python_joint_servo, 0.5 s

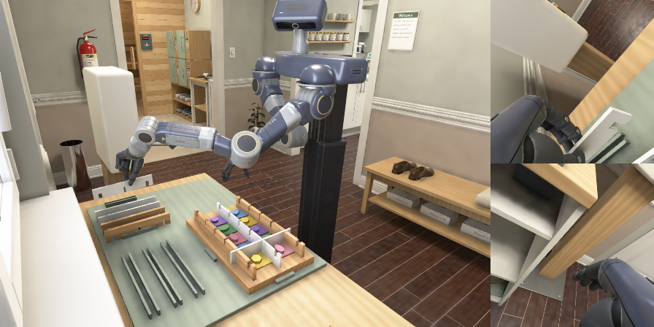R joints 84 -50 -3 122 37 -70 -94, 211 -241 786, 0 0 -100, 100 0 0, 96, tips 15 -12 123, 21 106 124, 4 106 125, -13 107 122, -28 104 102. L joints 11 69 -50 42 70 -64 -65, 698 64 977, 29 7 -95, -25 97 -1, 1, tips 15 -38 124, 24 -54 126, 6 -54 126, -10 -42 58, -21 -40 53. Torso joints 623. Base. Camera 656 1145 1448, -31 -87 -37, -94 33 1
right.servo_j([1.467, -0.881, -0.051, 2.134, 0.641, -1.229, -1.647])
right.gripper.move(0.096)
right.move_thumb(0.015, -0.012, 0.123)
right.move_index(0.021, 0.106, 0.124)
right.move_middle(0.004, 0.106, 0.125)
right.move_ring(-0.013, 0.107, 0.122)
right.move_little(-0.028, 0.104, 0.102)
left.servo_j([0.195, 1.209, -0.877, 0.734, 1.225, -1.121, -1.136])
left.gripper.move(0.001)
left.move_thumb(0.015, -0.038, 0.124)
left.move_index(0.024, -0.054, 0.126)
left.move_middle(0.006, -0.054, 0.126)
left.move_ring(-0.010, -0.042, 0.058)
left.move_little(-0.021, -0.040, 0.053)
torso.move(0.623)
base.move(0.000, 0.000, 0.000)

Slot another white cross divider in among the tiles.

right.servo_j([1.467, -0.880, -0.051, 2.132, 0.641, -1.228, -1.647])
left.servo_j([0.538, 1.059, -0.920, 1.216, 1.197, -1.295, -1.037])
left.gripper.move(0.000)
left.move_thumb(0.016, -0.045, 0.122)
left.move_index(0.023, -0.050, 0.124)
left.move_middle(0.006, -0.050, 0.124)
left.move_ring(-0.010, -0.042, 0.057)
left.move_little(-0.021, -0.039, 0.053)
